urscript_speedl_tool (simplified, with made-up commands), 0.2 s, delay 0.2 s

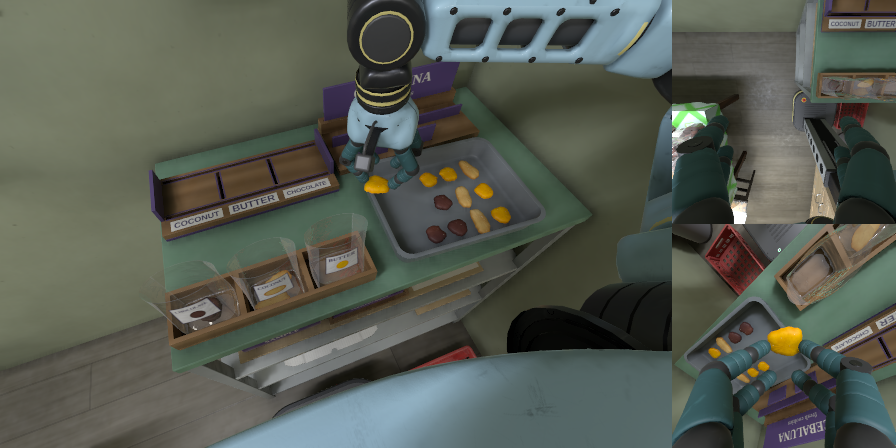R 69 349 321, 12 99 9, -95 9 31, 28, tips 19 -21 131, 19 23 131, -19 16 130, -19 -16 130. L -394 195 81, 0 100 0, 94 0 34, 112, tips 19 66 131, 19 -66 131, -19 -66 131, -19 66 131. Base. Head -20 57. Camera 1415, 0 84 54, 100 0 0

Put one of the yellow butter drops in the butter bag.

right: speedl(in_tool([0.064, 0.072, -0.003, -0.15, 0.10, -0.69]), a=5)
right: rq_move(225)
right: set_thumb([0.000, 0.000, 0.000])
right: set_index([0.000, 0.000, 0.000])
right: set_middle([0.000, 0.000, 0.000])
right: set_ring([0.000, 0.000, 0.000])
left: speedl(in_tool([0.000, 0.000, 0.000, 0.00, 0.00, 0.00]), a=5)
left: rq_move(0)
left: set_thumb([0.000, 0.000, 0.000])
left: set_index([0.000, 0.000, 0.000])
left: set_middle([0.000, 0.000, 0.000])
left: set_ring([0.000, 0.000, 0.000])
set_base([0.000, 0.000, 0.00])
set_head([0.00, 0.00])
